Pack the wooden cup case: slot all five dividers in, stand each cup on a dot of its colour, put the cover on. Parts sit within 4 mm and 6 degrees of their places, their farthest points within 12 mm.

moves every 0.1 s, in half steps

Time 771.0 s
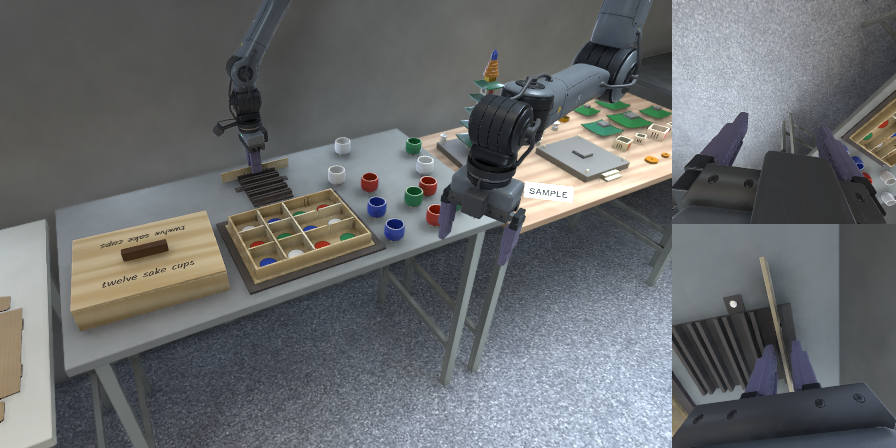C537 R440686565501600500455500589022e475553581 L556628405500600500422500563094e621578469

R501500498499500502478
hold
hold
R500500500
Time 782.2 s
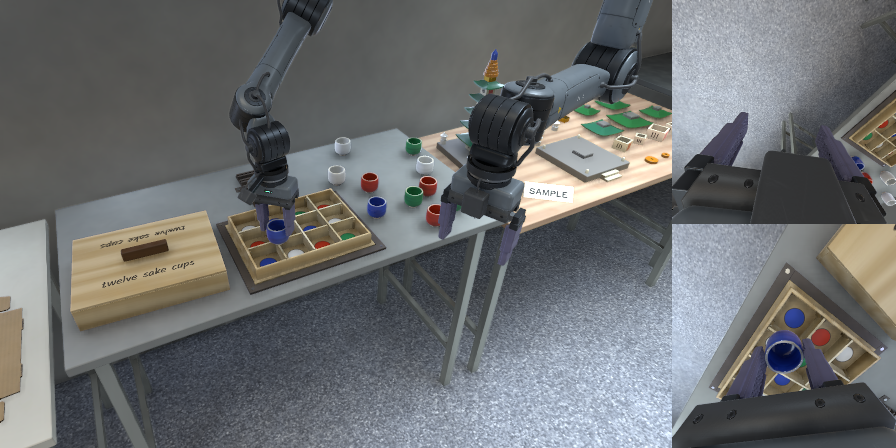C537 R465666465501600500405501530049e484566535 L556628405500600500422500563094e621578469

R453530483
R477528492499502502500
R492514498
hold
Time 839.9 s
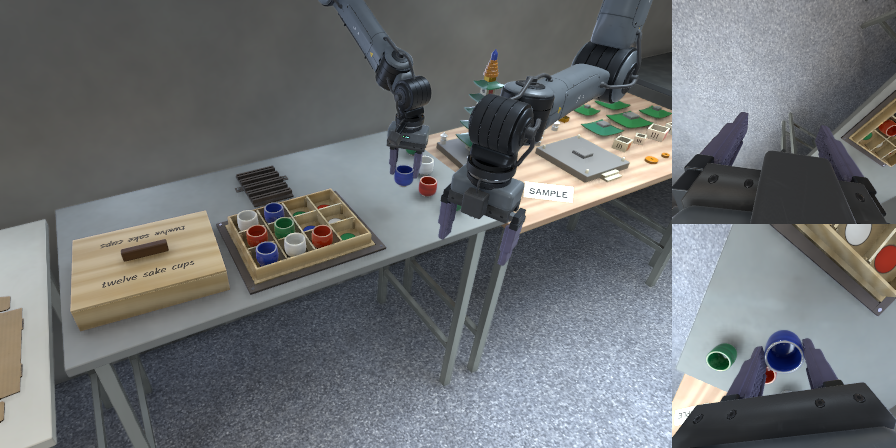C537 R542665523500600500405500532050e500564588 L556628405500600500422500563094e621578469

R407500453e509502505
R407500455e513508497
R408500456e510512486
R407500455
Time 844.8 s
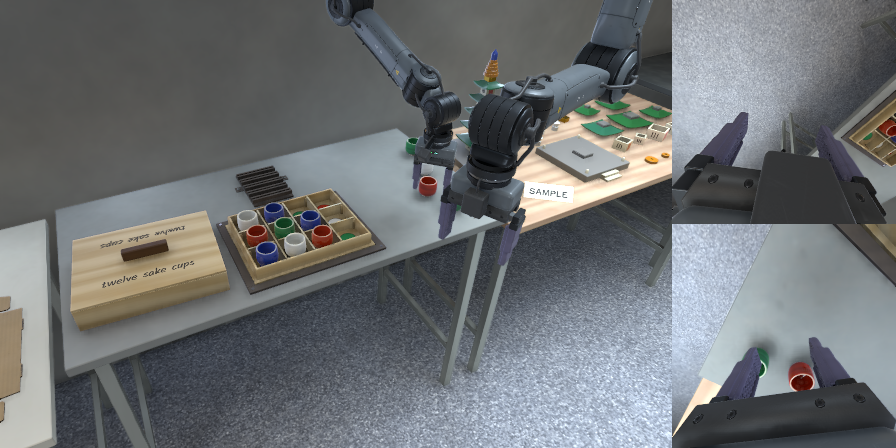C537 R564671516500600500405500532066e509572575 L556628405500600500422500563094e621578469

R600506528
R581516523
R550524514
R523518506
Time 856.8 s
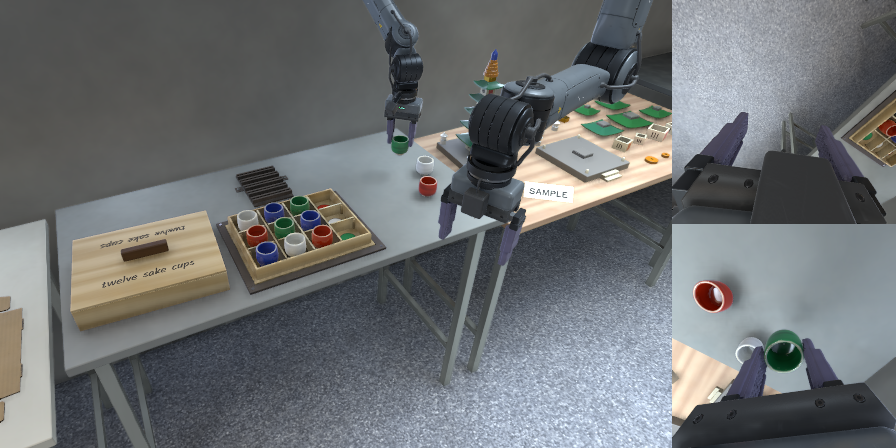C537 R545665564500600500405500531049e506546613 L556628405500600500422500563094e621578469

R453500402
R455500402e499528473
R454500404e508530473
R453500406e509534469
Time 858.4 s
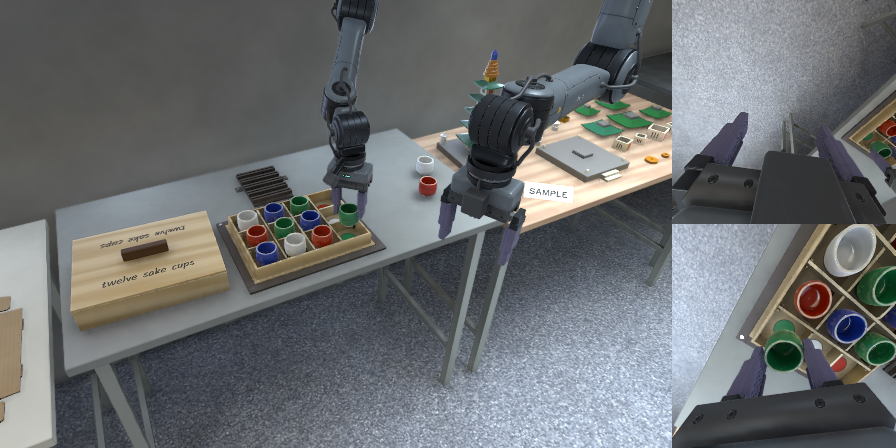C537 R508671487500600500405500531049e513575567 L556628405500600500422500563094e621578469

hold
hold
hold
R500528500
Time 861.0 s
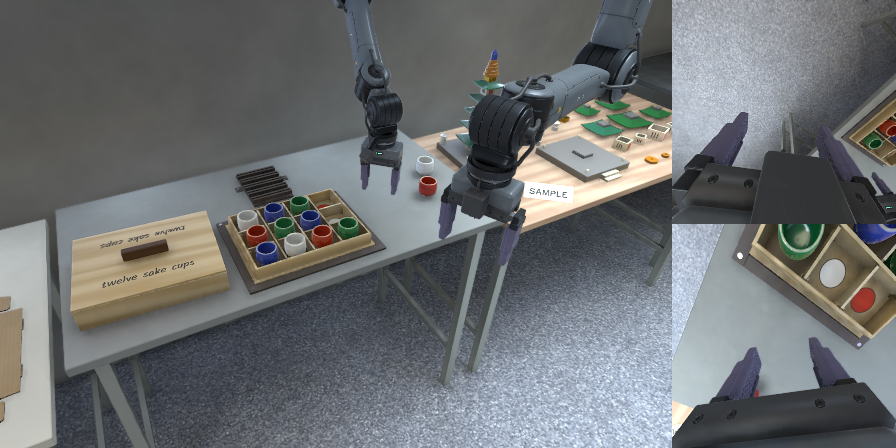C537 R530671517500600500405500532065e511567589 L556628405500600500422500563094e621578469

R564502591e486470544
R564500591e487474538
R565500589e493476533
R565500589
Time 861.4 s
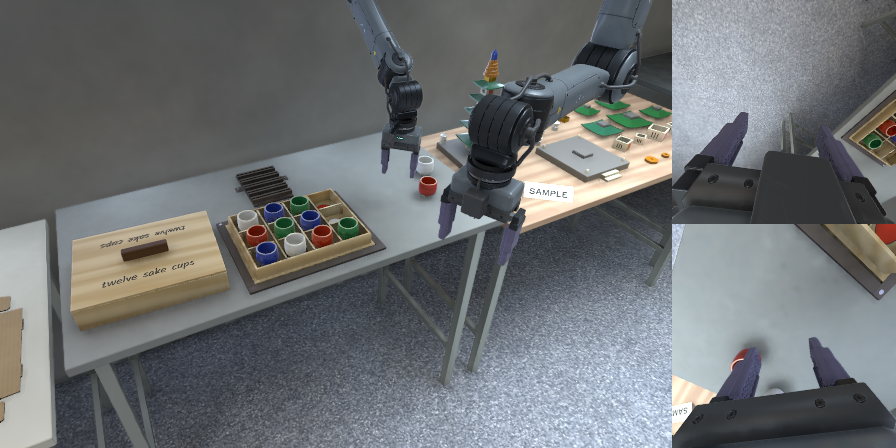C537 R544671537500600500405500532065e508561597 L556628405500600500422500563094e621578469

R565500589
R564502591
R564502591e523488523
R565502589e531490523
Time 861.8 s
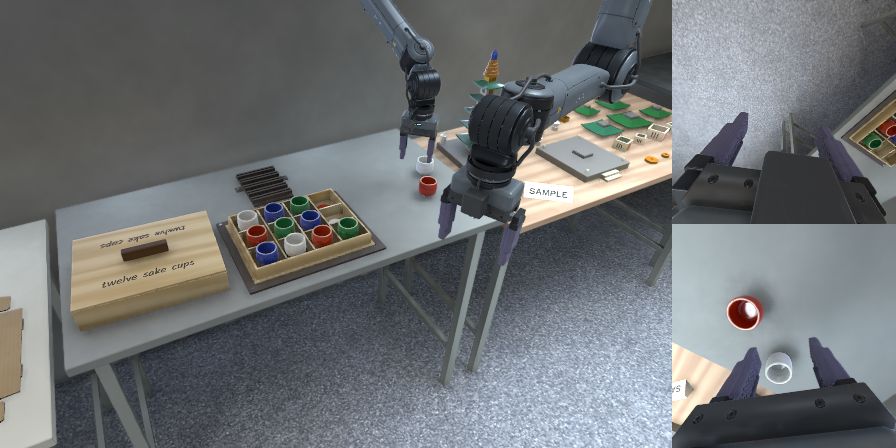C537 R559672557500600500405500532065e511557602 L556628405500600500422500563094e621578469

R556510576
R541522555
R522522531500502500500
R511510513
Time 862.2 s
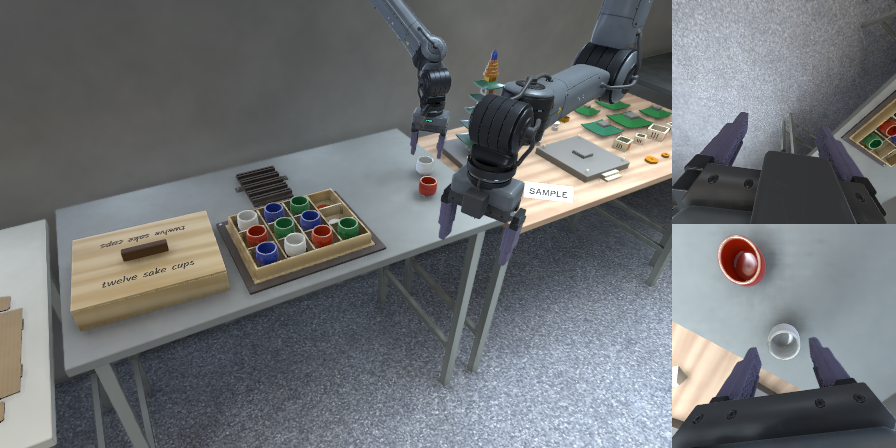C537 R567675568500600500405500532065e516557604 L556628405500600500422500563094e621578469

hold
hold
hold
hold
R499516498
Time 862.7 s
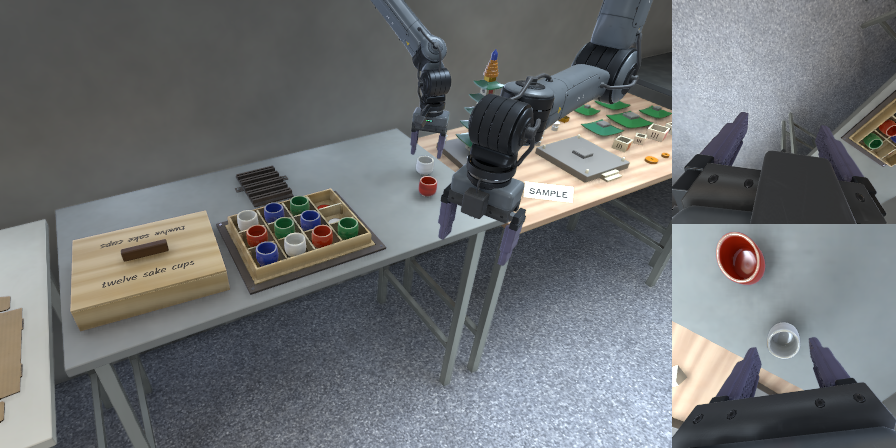C537 R567675568500600500405500532065e517557604 L556628405500600500422500563094e621578469

R499532496
R501536496
R502530501
R501518502
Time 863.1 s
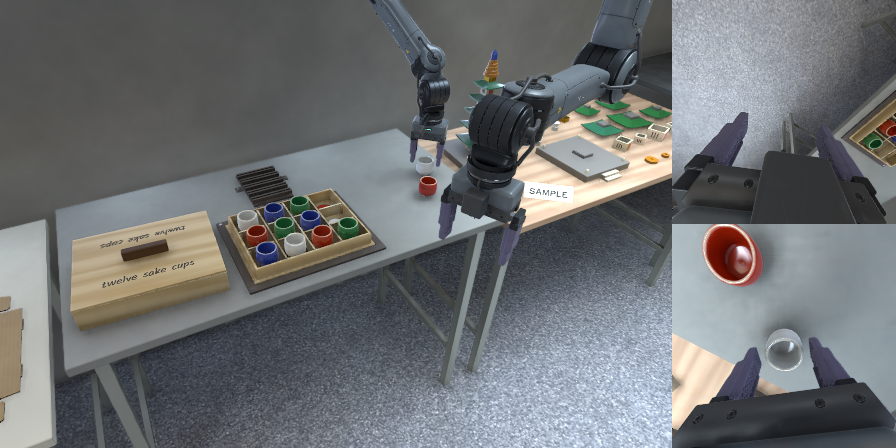C537 R567682567500600500405500532065e519560601 L556628405500600500422500563094e621578469

hold
R498500499
hold
R500500500500498500460
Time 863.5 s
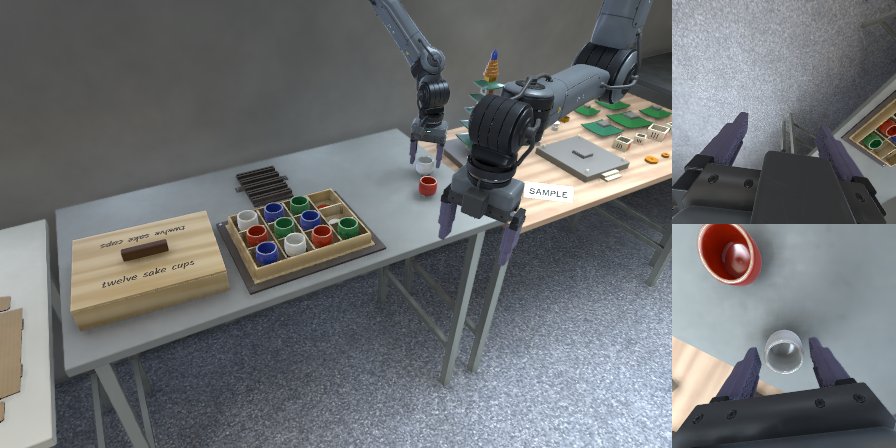C537 R567683567500600500405500532065e520560601 L556628405500600500422500563094e621578469

R500500500500498500460
R500500500502500501460
hold
hold
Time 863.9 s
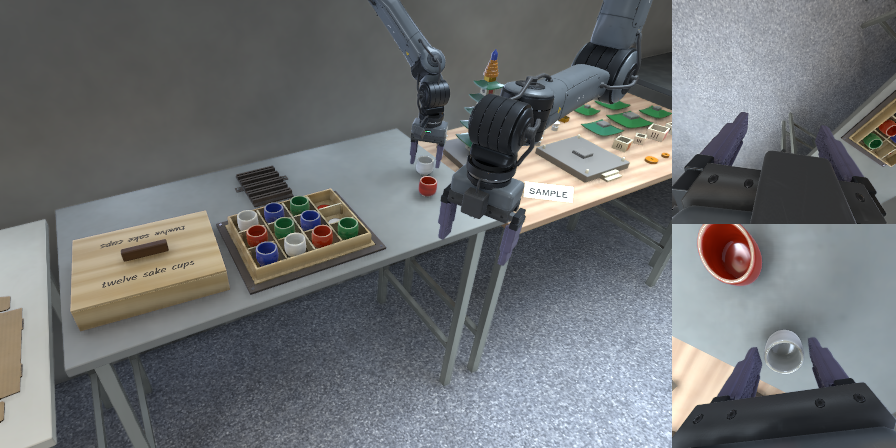C537 R567683567500600501405500532056e520561601 L556628405500600500422500563094e621578469

R500500500500500500460
R500500500498500499490
R500500500500500500490
R500496500500500500490
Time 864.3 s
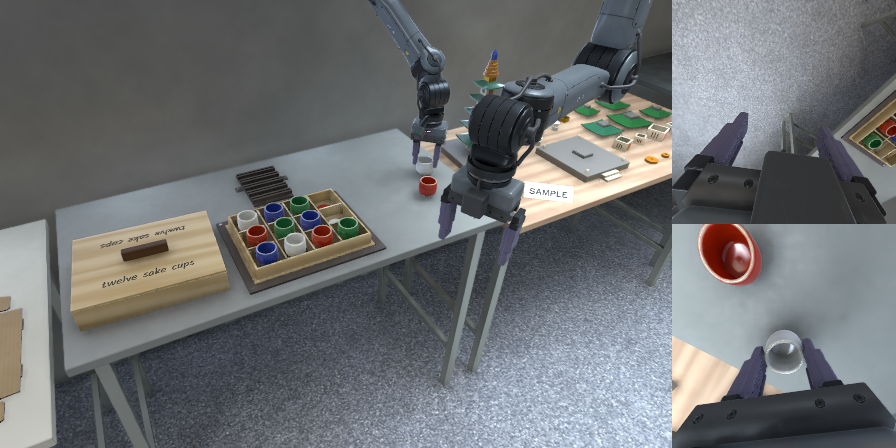C537 R567683567500600501405500532049e520561601 L556628405500600500422500563094e621578469

R500478500
R499456502
R497434497
R491424489
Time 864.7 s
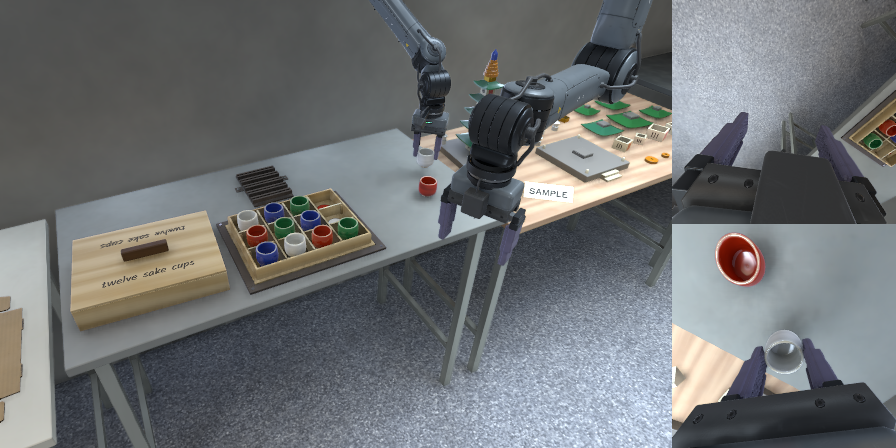C537 R566674567500600500405500532049e515557604 L556628405500600500422500563094e621578469

R467442468e467478516
R443466445e464488502
R429486428e463496492
R427496428
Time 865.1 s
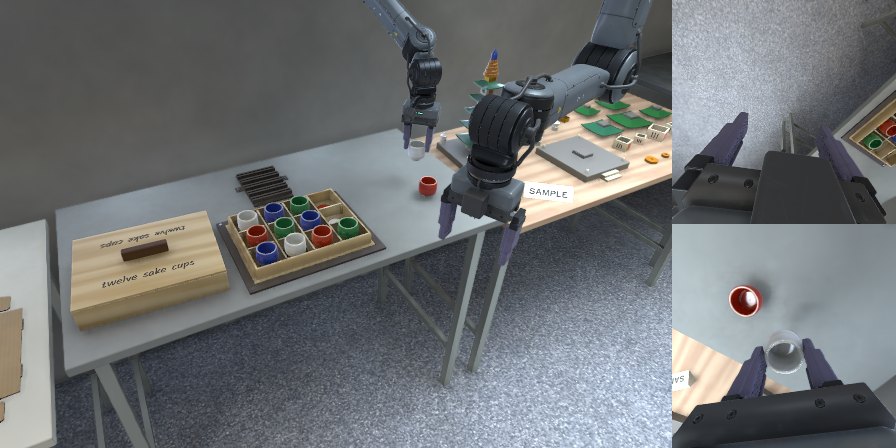C537 R555665556500600500405500532049e508554605 L556628405500600500422500563094e621578469

R426500430
R427500428
R427500428
R428498430e497510487
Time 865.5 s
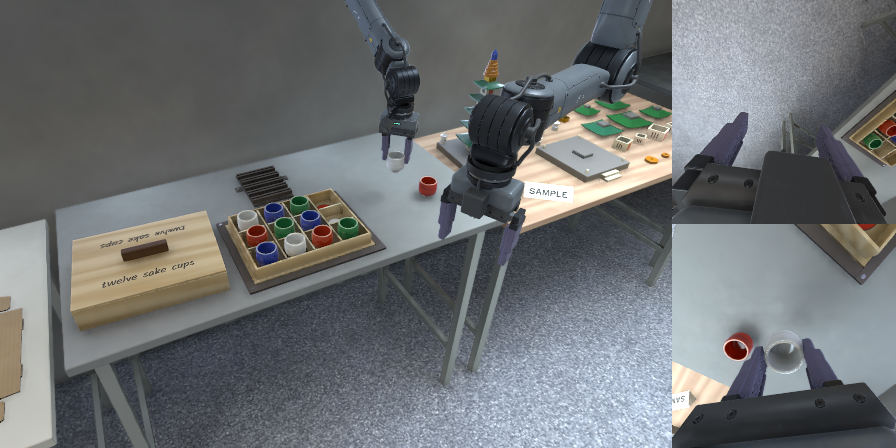C537 R539665541500600500405500532049e502555602 L556628405500600500422500563094e621578469

R428500430e508516486
R428500430e510522478
R429500428e512526470
R429498428e517530463
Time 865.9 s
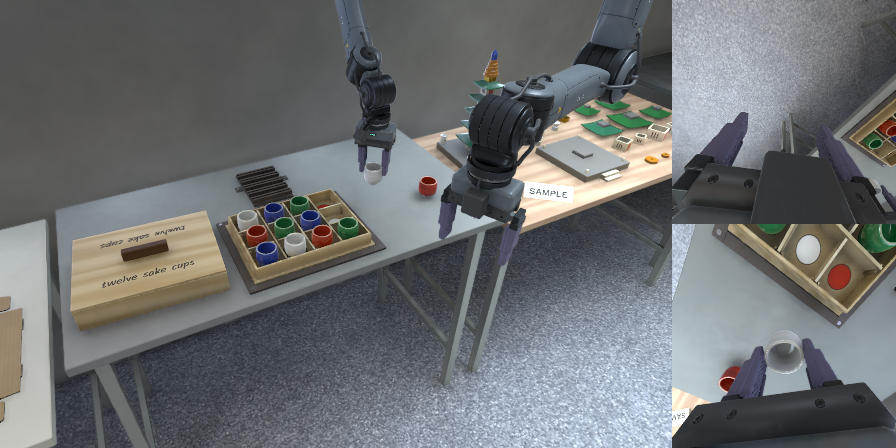C537 R523665525500600500405500532049e504559597 L556628405500600500422500563094e621578469

R429500428e514534456
R428500430e512534449
R428504430e508534442
R433512434e499530435
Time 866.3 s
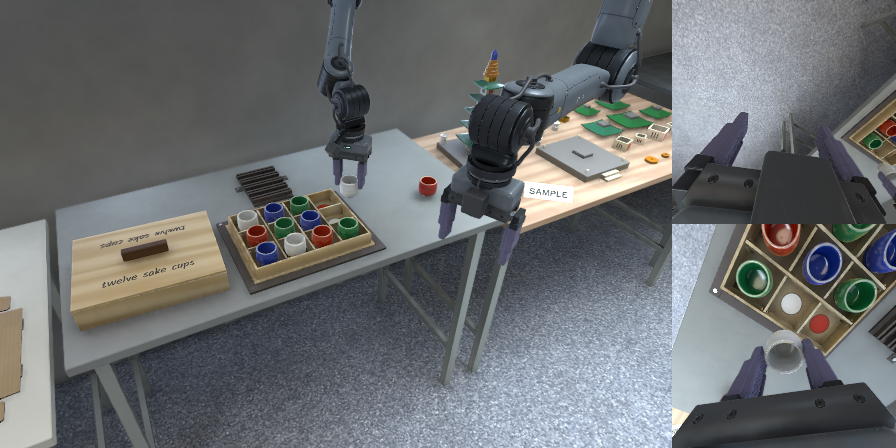C537 R507666510500600500405500532049e507567586 L556628405500600500422500563094e621578469

R453524454e492522446
R474532474
R490524491
hold
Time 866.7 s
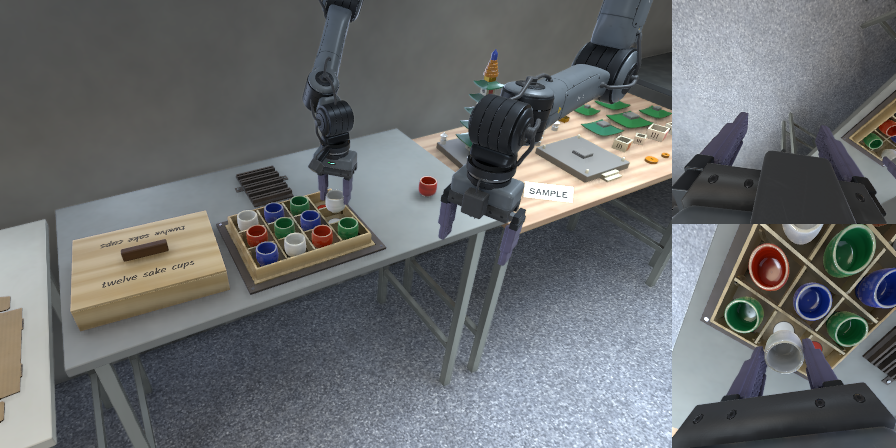C537 R500671503500600501405500532049e505570577 L556628405500600500422500563094e621578469

hold
hold
R500528500
R501552498
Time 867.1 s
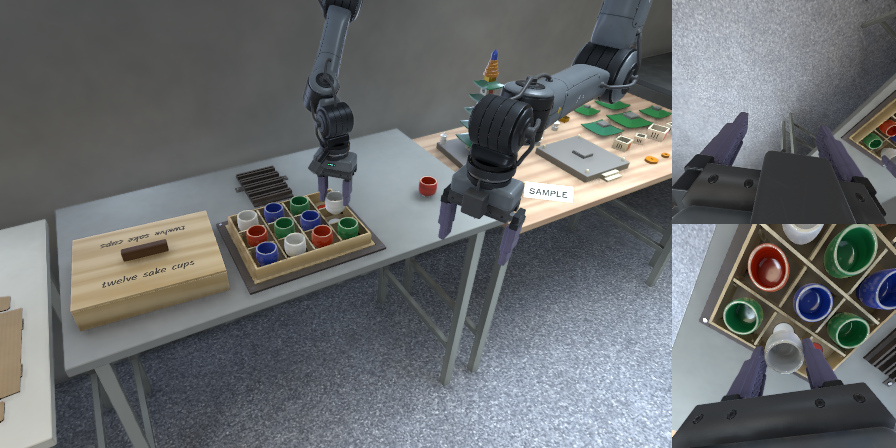C537 R500674503500600500405500532049e504570576 L556628405500600500422500563094e621578469

R501546498
R500526500
R499510502
hold
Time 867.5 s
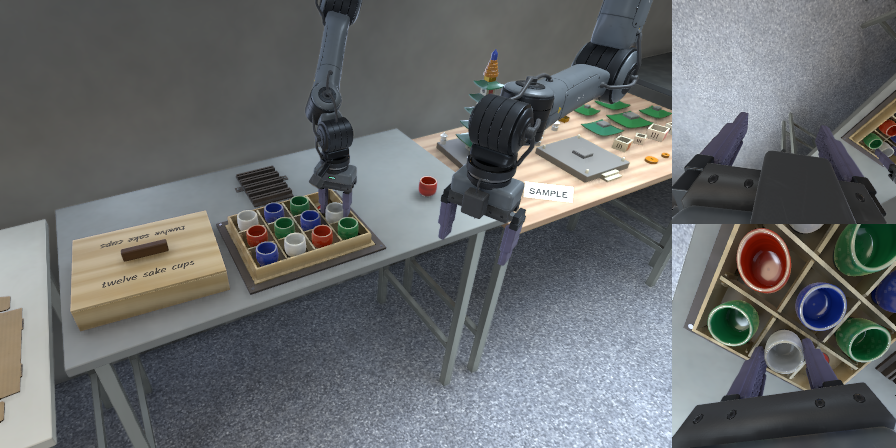C537 R500681503500600500405500532049e503571573 L556628405500600500422500563094e621578469

R500500500
hold
R500500500500500500517
hold
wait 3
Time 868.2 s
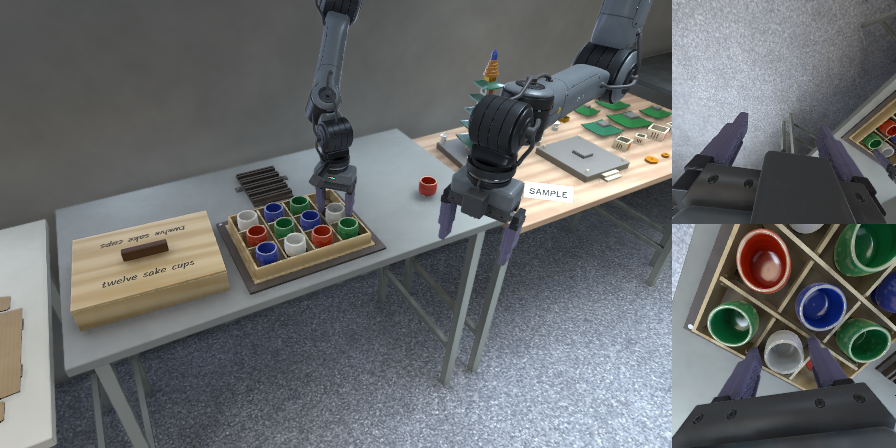C537 R500681503500600500405500532066e503571573 L556628405500600500422500563094e621578469

hold
R500496500
R500480500
R505464504e508496523
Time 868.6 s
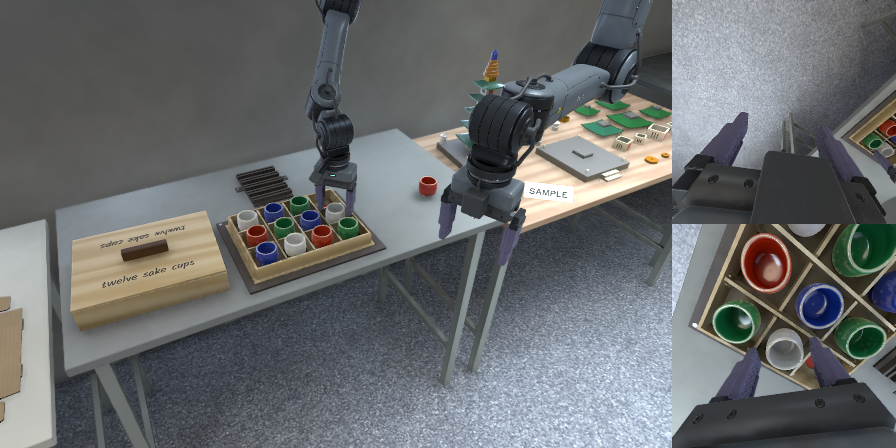C537 R500678503500600500405500532066e503571574 L556628405500600500422500563094e621578469

R530460519e514492539
R561464536e517486550
R581478545e513482551
R590492550e507480543
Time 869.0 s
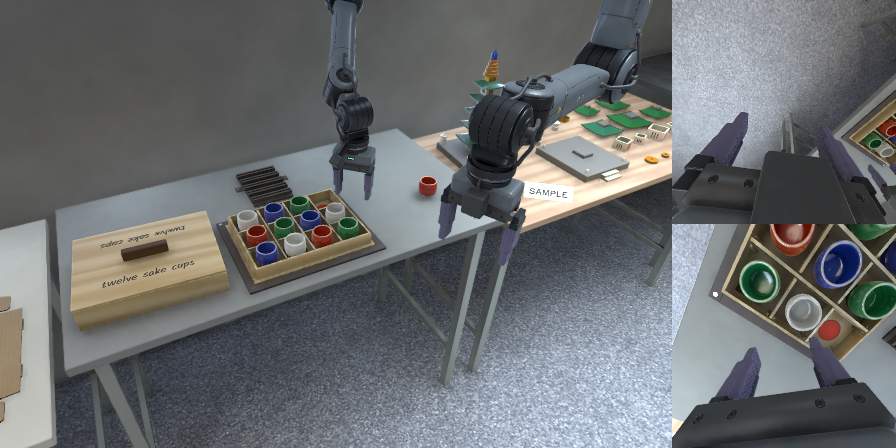C537 R514671510500600500405500532066e506568584 L556628405500600500422500563094e621578469

R595500553e502482536
R595502555e500484529
R595500553e500488523
R595500553e500492515
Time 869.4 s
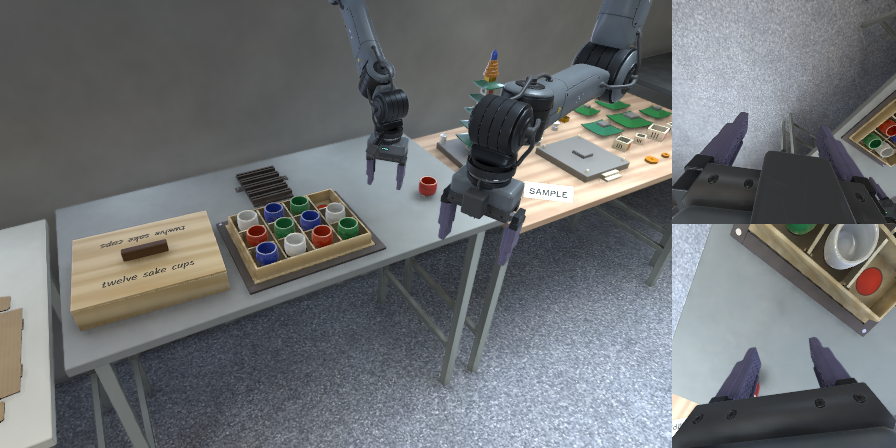C537 R535671522500600500405500532066e507565590 L556628405500600500422500563094e621578469

R593500553e504498507
R593502553e510502503
R595502553e518506497
R590506550e523510492
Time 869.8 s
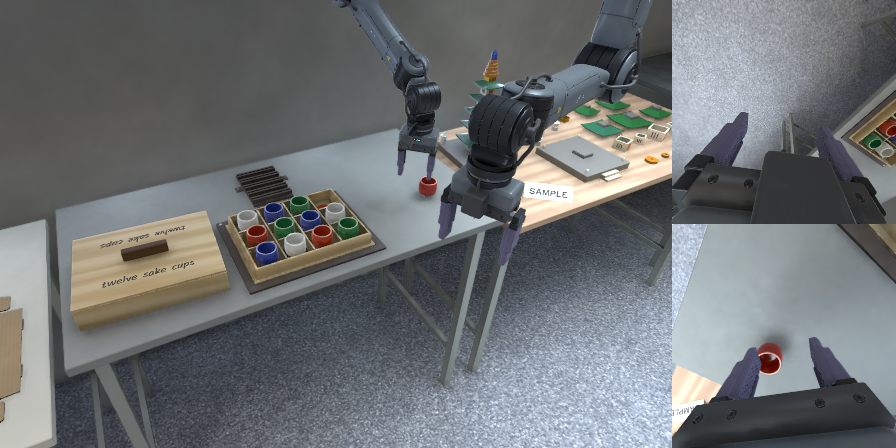C537 R556672534500600500405500532066e509565591 L556628405500600500422500563094e621578469

R568516538e528512489
R545524525
R522518512
R507506504
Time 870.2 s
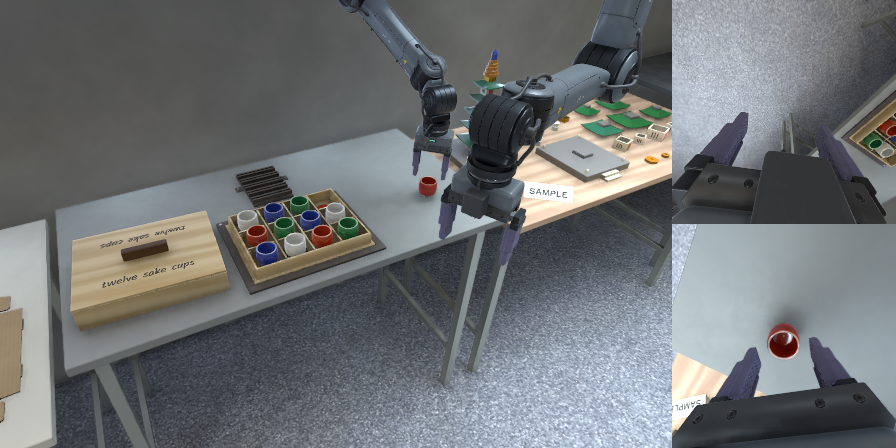C537 R564675539500600500405500532066e514567589 L556628405500600500422500563094e621578469

hold
hold
R500516500
R501532498
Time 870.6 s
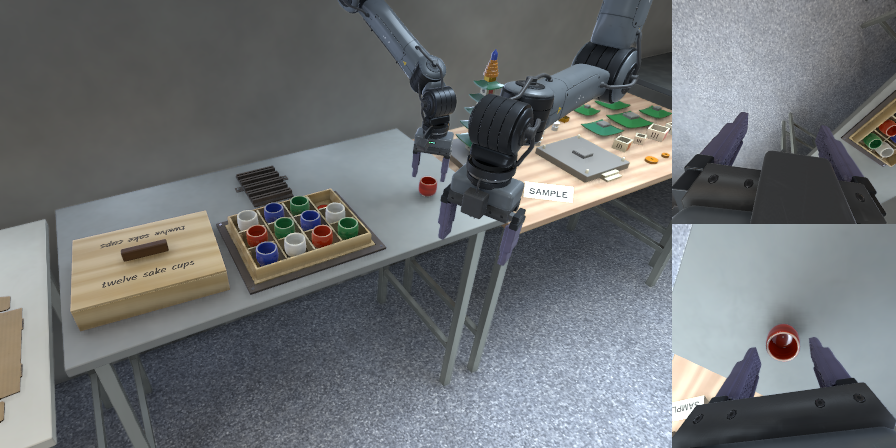C537 R564678539500600500405500532066e514567589 L556628405500600500422500563094e621578469

R501534498
R500530500
R499518502
hold
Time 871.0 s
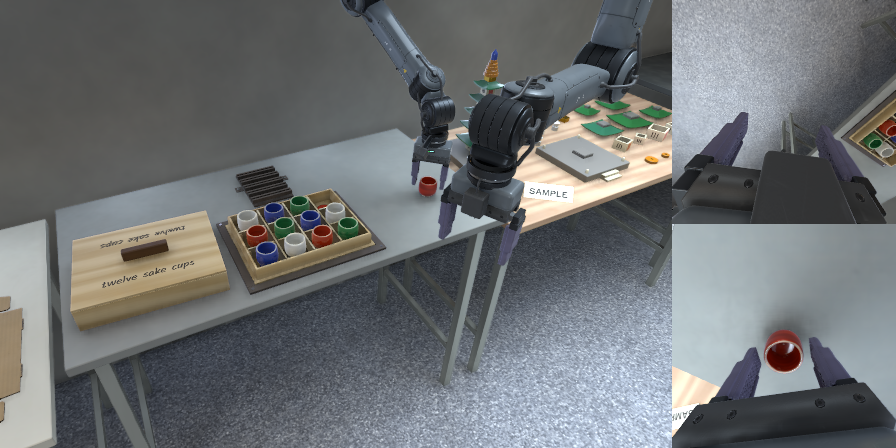C537 R564683538500600500405500532066e517569586 L556628405500600500422500563094e621578469

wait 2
R500500500500500500460
R500500500500500500460
R500500500500500500460
hold
R500500500500500500460
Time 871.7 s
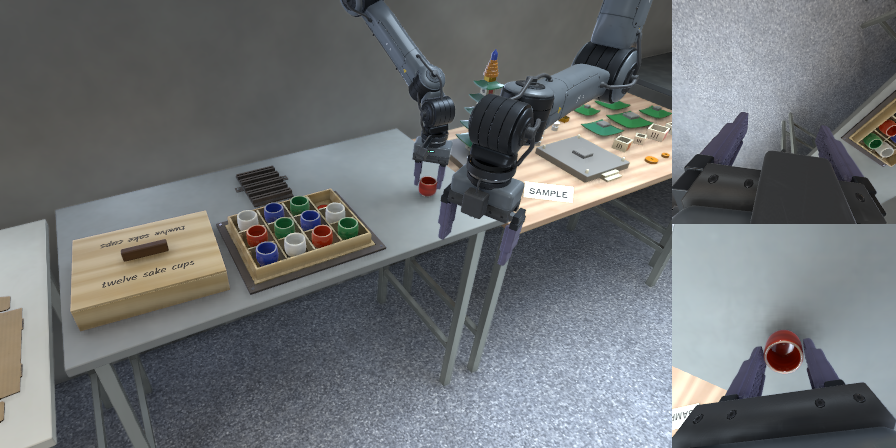C537 R564683538500600500405500532048e517569586 L556628405500600500422500563094e621578469

R500500500500500500490
R500488500500500500490
R500468500500500500490
R498444499
